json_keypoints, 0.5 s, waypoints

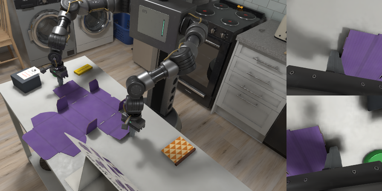R 626 -284 15, 0 0 -100, -2 -100 0, 0. L 638 283 16, 0 0 -100, -2 -100 0, 0. Camera 1252 735 918, -63 -42 -65, -61 79 8
{"right": {"points": [626.2, -284.0, 134.5, 626.0, -274.2, 14.5, 625.7, -294.2, 14.6]}, "left": {"points": [637.3, 283.0, 135.9, 637.6, 273.3, 15.9, 638.0, 293.3, 15.9]}}

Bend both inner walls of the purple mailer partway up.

{"right": {"points": [625.3, -277.7, 144.8, 626.0, -264.2, 25.2, 625.6, -284.5, 24.6]}, "left": {"points": [637.2, 277.4, 145.6, 637.1, 263.2, 26.0, 637.5, 283.2, 25.3]}}
